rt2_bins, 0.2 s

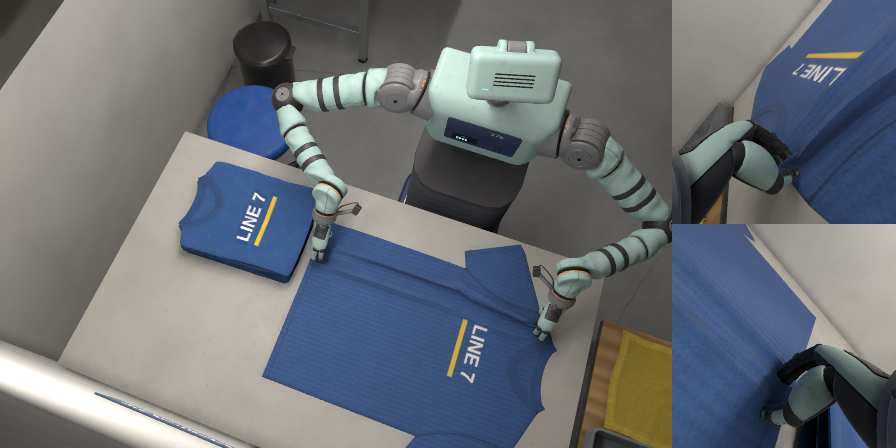R 466 -308 14, 0 0 -100, 100 -1 0, 38, tips 12 13 105, 18 63 105, 3 64 105. L 467 302 12, 0 0 -100, -100 0 0, 9, tips 14 -31 102, 17 -51 104, 4 -54 104. Base. Camera 975 -47 1546, -36 -15 -92, -36 93 -2

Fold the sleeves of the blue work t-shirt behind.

0 128 128 128 128 128 128 186 128 138 126 127 122 127 128 124 127 128 128 128 128 128 128 217 128 129 128 128 128 128 128 128 129 128 128 128
